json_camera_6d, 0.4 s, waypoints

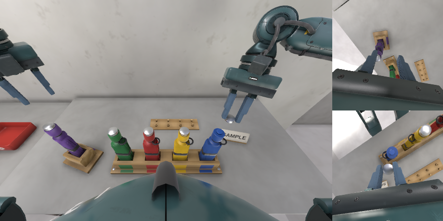R 183 15 335, -19 90 40, -93 -29 21, 25. L -361 -44 336, 0 71 70, 64 -54 55, 48. Base. Head 0 45. Camera 498, 0 -71 -71
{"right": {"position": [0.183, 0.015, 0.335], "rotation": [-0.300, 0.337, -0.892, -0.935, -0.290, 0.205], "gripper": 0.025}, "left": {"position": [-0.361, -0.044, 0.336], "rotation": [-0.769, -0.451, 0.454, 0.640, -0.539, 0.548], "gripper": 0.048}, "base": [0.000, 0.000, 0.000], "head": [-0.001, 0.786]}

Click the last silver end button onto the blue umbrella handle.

{"right": {"position": [0.151, 0.036, 0.315], "rotation": [-0.435, 0.229, -0.871, -0.871, -0.352, 0.343], "gripper": 0.000}, "left": {"position": [-0.361, -0.044, 0.336], "rotation": [-0.768, -0.451, 0.454, 0.640, -0.540, 0.547], "gripper": 0.048}, "base": [-0.001, -0.001, 0.001], "head": [-0.002, 0.786]}
